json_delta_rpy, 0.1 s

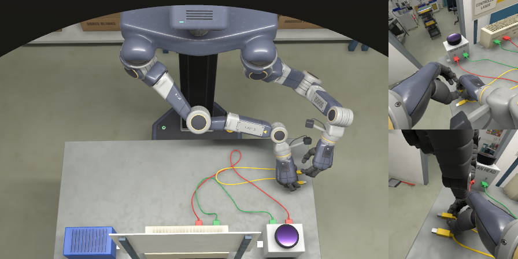R 425 390 17, 14 41 -90, 99 -9 11, 10, tips 15 33 125, 24 57 126, 7 58 126, -10 40 66, -22 39 60. L 399 400 149, 0 -37 -93, -100 0 0, 21, tips 15 -29 124, 24 -65 125, 6 -65 125, -10 -40 66, -22 -39 60. Base. Camera 1004 -3 1866, -40 0 -92, -1 100 0

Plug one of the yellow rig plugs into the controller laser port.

{"right": {"rotation": {"roll": 0.0, "pitch": 0.2, "yaw": 0.0}, "middle": {"middle_x": 0.4, "middle_y": -1.0, "middle_z": 0.2}}}
